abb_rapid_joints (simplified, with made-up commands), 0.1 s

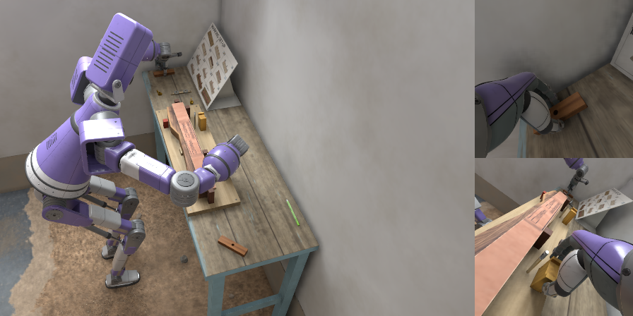R joints 116 53 -88 93 117 -66 -59, 512 -161 871, -1 -1 -100, -2 100 -1, 48, tips 15 15 124, 23 78 125, 6 78 125, -10 43 56. L joints 95 80 -78 72 52 -75 96, 432 670 798, 0 0 -100, 8 -100 0, 28, tips 15 -24 125, 24 -66 126, 6 -67 126, -10 -40 66. Torso joints 341. Base. Camera 109 -1254 2107, 28 64 -72, 94 -33 7
T_ROB_R: MoveAbsJ [116.4,53.1,-88.3,92.7,117.3,-66.0,-58.8], v10, fine, tool0;
T_ROB_R: g_MoveTo 48.1;
T_ROB_R: Set_thumb [14.7,15.0,124.2];
T_ROB_R: Set_index [23.1,78.1,125.3];
T_ROB_R: Set_middle [6.2,78.0,125.4];
T_ROB_R: Set_ring [-10.0,43.1,55.9];
T_ROB_L: MoveAbsJ [95.3,79.9,-78.4,71.8,52.1,-75.3,96.4], v10, fine, tool0;
T_ROB_L: g_MoveTo 27.7;
T_ROB_L: Set_thumb [15.1,-24.0,124.9];
T_ROB_L: Set_index [24.0,-66.1,125.9];
T_ROB_L: Set_middle [6.2,-67.4,125.5];
T_ROB_L: Set_ring [-9.8,-40.3,66.1];
Set_torso [340.6];
Set_base [0.0,0.0,0.0];

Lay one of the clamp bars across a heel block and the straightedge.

T_ROB_R: g_MoveTo 61.0;
T_ROB_R: Set_thumb [14.7,8.0,124.2];
T_ROB_R: Set_index [23.1,85.1,125.3];
T_ROB_R: Set_middle [6.2,86.0,125.4];
T_ROB_R: Set_ring [-10.0,42.1,60.9];
T_ROB_L: g_MoveTo 26.1;
T_ROB_L: Set_thumb [14.4,-23.8,124.7];
T_ROB_L: Set_index [23.8,-66.8,124.7];
T_ROB_L: Set_middle [6.2,-62.4,125.5];
T_ROB_L: Set_ring [-9.8,-40.3,66.7];
